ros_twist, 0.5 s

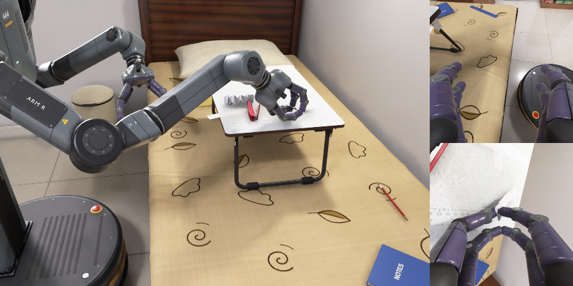R 899 -62 787, 71 26 -66, 62 22 75, 0, tips 22 -11 174, 22 5 171, -22 6 172, -22 -6 171. L 436 93 725, 14 -74 -66, -99 -14 -4, 151, tips 22 88 176, 22 -88 176, -22 -88 176, -22 88 176. Camera 490 -1050 1321, 13 83 -54, 99 -16 0

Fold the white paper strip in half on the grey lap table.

right_twist: {linear: {x: -0.019, y: -0.007, z: -0.013}, angular: {x: -0.03, y: 0.09, z: 0.00}}
right_gripper: {position: 0.000}
right_thumb: {thumb_x: 0.000, thumb_y: 0.000, thumb_z: 0.000}
right_index: {index_x: 0.000, index_y: 0.000, index_z: 0.000}
right_middle: {middle_x: 0.000, middle_y: 0.000, middle_z: 0.000}
right_ring: {ring_x: 0.000, ring_y: 0.000, ring_z: 0.000}
left_twist: {linear: {x: 0.000, y: 0.000, z: 0.000}, angular: {x: 0.00, y: 0.00, z: 0.00}}
left_gripper: {position: 0.151}
left_thumb: {thumb_x: 0.000, thumb_y: 0.000, thumb_z: 0.000}
left_index: {index_x: 0.000, index_y: 0.000, index_z: 0.000}
left_middle: {middle_x: 0.000, middle_y: 0.000, middle_z: 0.000}
left_ring: {ring_x: 0.000, ring_y: 0.000, ring_z: 0.000}
